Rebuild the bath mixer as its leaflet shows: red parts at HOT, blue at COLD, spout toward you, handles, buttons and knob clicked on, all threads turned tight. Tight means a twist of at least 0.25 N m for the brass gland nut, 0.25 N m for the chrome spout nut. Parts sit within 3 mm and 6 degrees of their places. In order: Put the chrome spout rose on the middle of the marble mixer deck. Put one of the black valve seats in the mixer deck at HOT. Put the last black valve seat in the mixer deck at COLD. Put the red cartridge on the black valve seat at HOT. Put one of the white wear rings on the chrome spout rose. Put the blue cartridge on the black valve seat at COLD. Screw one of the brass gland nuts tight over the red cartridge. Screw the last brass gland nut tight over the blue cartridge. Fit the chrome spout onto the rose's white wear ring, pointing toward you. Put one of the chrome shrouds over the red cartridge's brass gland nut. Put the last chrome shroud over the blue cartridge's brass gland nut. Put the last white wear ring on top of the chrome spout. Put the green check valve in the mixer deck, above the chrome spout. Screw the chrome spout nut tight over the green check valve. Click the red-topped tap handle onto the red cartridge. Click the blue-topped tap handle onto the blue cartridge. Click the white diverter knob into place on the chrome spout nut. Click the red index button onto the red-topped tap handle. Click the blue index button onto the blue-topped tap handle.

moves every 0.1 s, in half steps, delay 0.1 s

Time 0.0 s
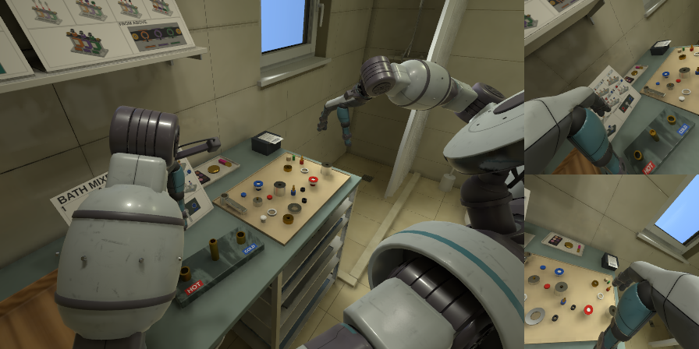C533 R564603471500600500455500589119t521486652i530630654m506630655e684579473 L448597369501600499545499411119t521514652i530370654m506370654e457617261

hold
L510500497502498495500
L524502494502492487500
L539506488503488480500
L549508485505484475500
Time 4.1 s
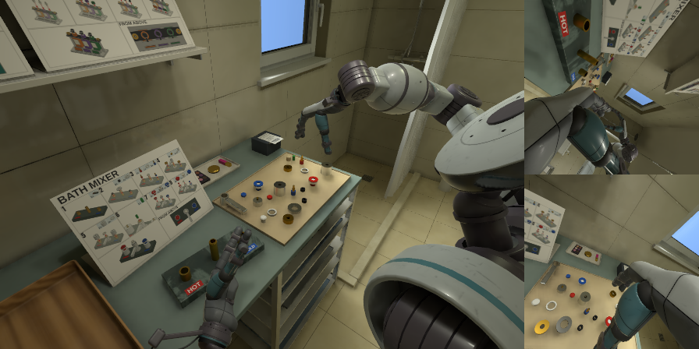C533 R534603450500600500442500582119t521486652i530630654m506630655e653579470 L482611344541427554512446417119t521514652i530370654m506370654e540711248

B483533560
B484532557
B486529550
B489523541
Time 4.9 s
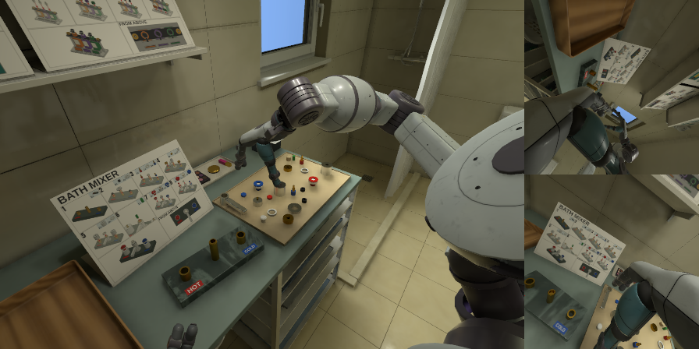C533 R495603411500600501426500567119t521486652i530630654m506630655e607579456 L468611295529427562530445422119t521514652i530370654m506370654e545711215

hold
hold
hold
hold
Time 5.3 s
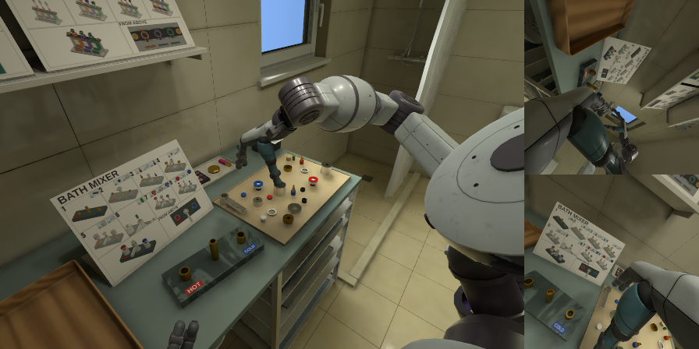C533 R496603411500600500426500567119t521486652i530630654m506630655e608579456 L469611296529427562530446422119t521514652i530370654m506370654e545711215

hold
hold
Ri499500500m500498500
Ri497500500m500476498
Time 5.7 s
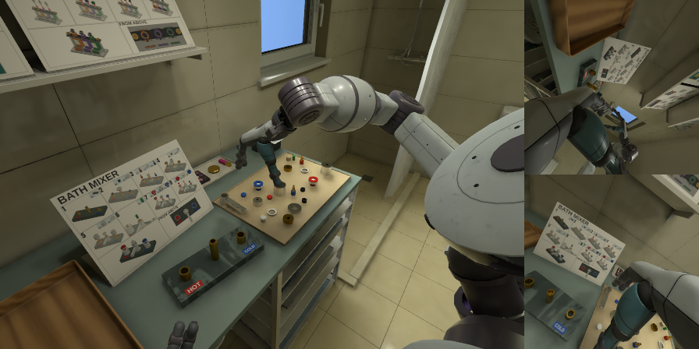C533 R496603411500600500426500567119t521486652i530630654m506630654e608579456 L469611296529427562530446422119t521514652i530370654m506370654e545711215

Ri494500500m500446482
Ri493500499m502432454
Rm503449448
Rm502477461
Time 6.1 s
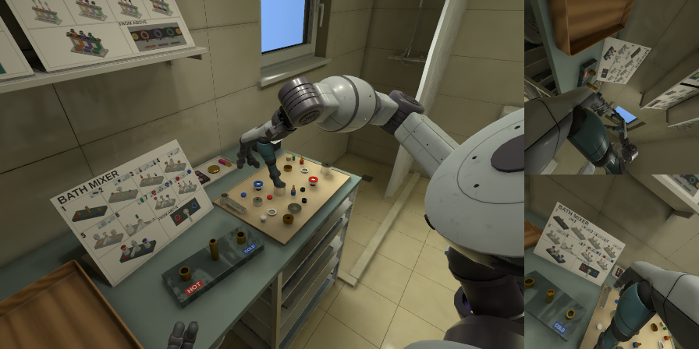C533 R496603411500600500426500567087t521486652i523627654m507560614e608579456 L469611296529427562530446422119t521514652i530370654m506370654e545711215

hold
Rm500498492
Ri499499500m500500494
R504504503500498500500t500503501i499496500 L502504517497504499500
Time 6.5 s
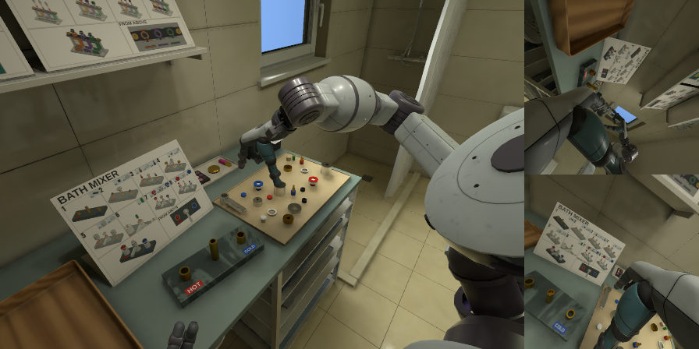C533 R496603411500600500426500567083t521486652i522625654m508554595e608579456 L469611296529427562530446422119t521514652i530370654m506370654e545711215

R509512509498496501500t500507501i500493500 L506512540493510499500
R523526522496492505500t500510501i500493499 L513520566488516499500
R537542535492486506500t500511501i500493499 L520528584483522498500e451490490
R551556548490480507500t500510500i500493499 L528534594480524497500e444488489
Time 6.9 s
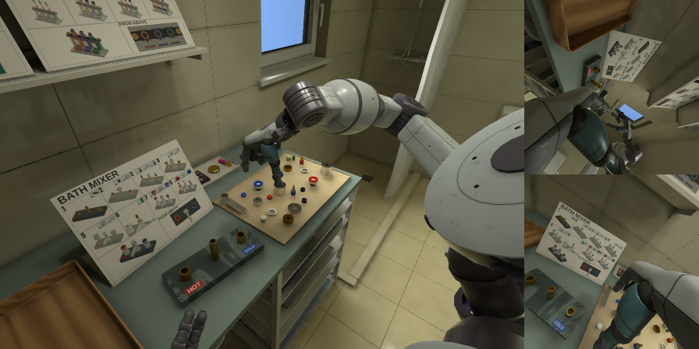C533 R499608415497600498422499563068t522496653i522614655m508555593e617585458 L471615308535431563521440423119t521514652i530370654m506370654e539710214

R559566555488476507500t500510500i500492500 L534542597477524499500e439484487
R562570557486474508500t500511500i500490497 L538548593475524500500e441482486
R562570557486474508500t500510499i501489491 L541548585475524500500e442482490
R562570557486474508500t500510493i500495495 L541546571478520501500
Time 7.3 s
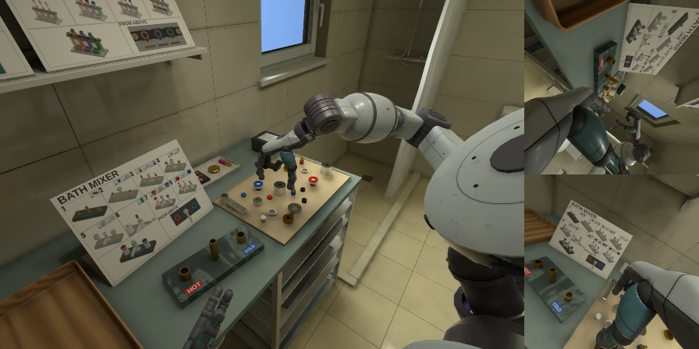C533 R512621425494599489412500548049t522509653i522601651m508555593e643597458 L480625327546440566507429430119t521514652i530370654m506370654e528707212

R562570557484476509500t501509491i500497495 L535540556480516501500
R562570557483476507500t500503500i500497499m500500499 L523528535487510500500
R561572558485474506500t499496505i500499497m501500500e599520469 L510514515
R557568556484476504500t499497504i500500498
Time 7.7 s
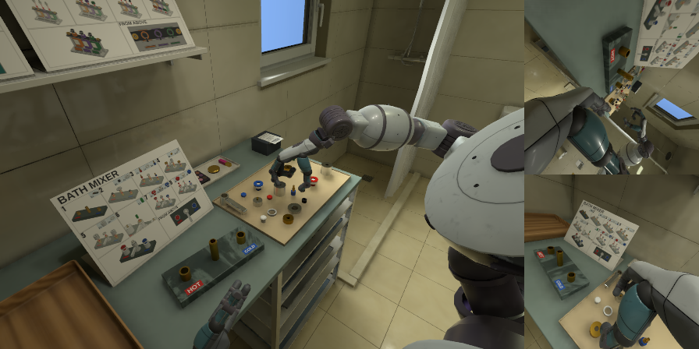C533 R524636436493597478405500531041t522515651i522597647m508555592e665604452 L485631335551446567502423437119t521514652i530370654m506370654e522705212

R553562553486478503500t500503493 L500500500498500501500
R547556545488482502500t500507495i500498501
R536544537490484503500t500510495i500493500m500500496
R525530525494488501500t500500498i500500499m499500500
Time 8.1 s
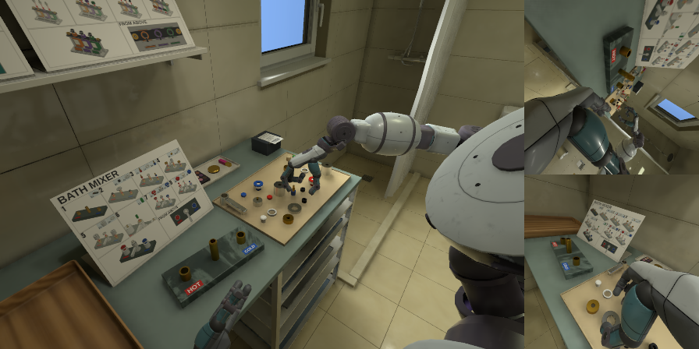C533 R534647445494595469402500518035t522520647i522596646m509555592e676606448 L485631335551447568502422437119t521514652i530370654m506370654e522704211

R516520517496492500500t501498497
R508510507
Rm500500501
Rt500499499i500501500
